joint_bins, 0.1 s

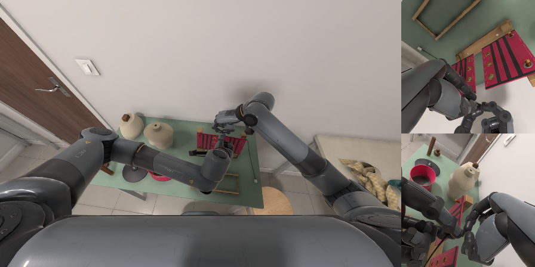R joints 17 43 -29 125 58 -74 -14, 480 -97 1066, 0 0 -100, 43 90 0, 0, tips 17 38 108, 24 51 109, 6 44 69, -13 42 60. L joints 54 28 -96 119 -2 -76 -64, 445 -103 1068, 97 -22 -12, 18 30 94, 0, tips 16 -37 124, 24 -52 125, 6 -44 71, -13 -40 64. Torso joints 833. Head 0 56. Camera 122 0 1576, 56 0 -83, 0 -100 0

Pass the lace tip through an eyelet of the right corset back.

128 128 128 128 128 128 128 0 128 127 128 128 129 128 128 128 128 128 128 128 128 128 128 128 128 128 128 0 128 128 128 128 128 128 128 128 128 128 128 128 128 128 128
